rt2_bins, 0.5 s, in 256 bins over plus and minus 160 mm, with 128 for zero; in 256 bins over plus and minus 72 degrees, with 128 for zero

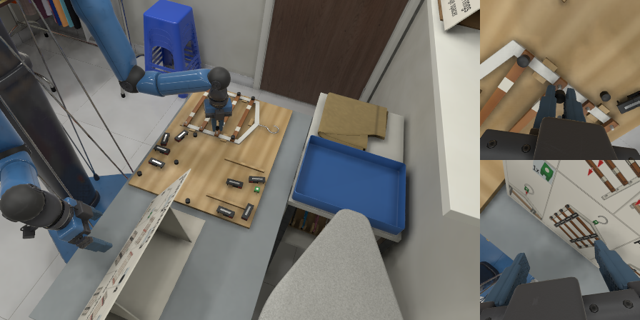R 365 -276 136, 33 29 -90, 75 -66 6, 94. L 480 266 65, 0 0 -100, -86 -51 0, 15. Base. Camera 770 -510 920, -14 60 -78, 94 33 8

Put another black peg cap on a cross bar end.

0 128 128 128 128 128 128 0 128 128 115 128 128 128 255 128 128 128
